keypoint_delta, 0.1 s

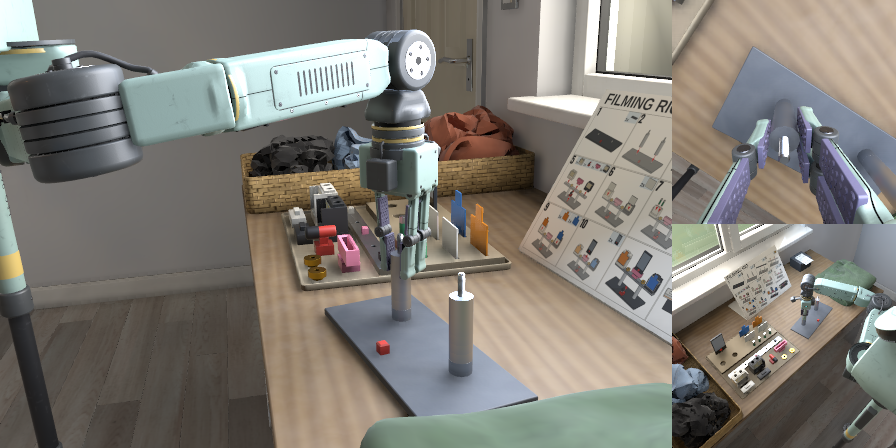R 69 280 758, 0 100 1, 78 0 -62, 24. Base. Camera 376, -1 29 96, 100 5 0

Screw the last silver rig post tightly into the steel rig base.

R501500500520500502480500495 B500500500
